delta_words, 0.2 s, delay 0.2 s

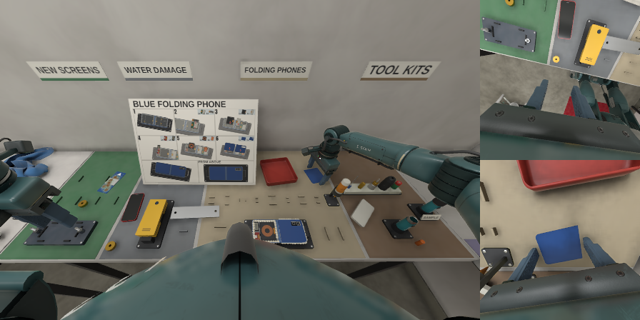R 331 543 442, 1 100 0, -23 0 97, 87. L -383 327 140, 0 100 0, 100 0 1, 46. Base. Head 0 46. Camera 1357, 0 72 70, 100 0 0

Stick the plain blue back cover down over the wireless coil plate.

R down 6 near 1 close 21 L away 1 tipaway 0 B500500500 E501500
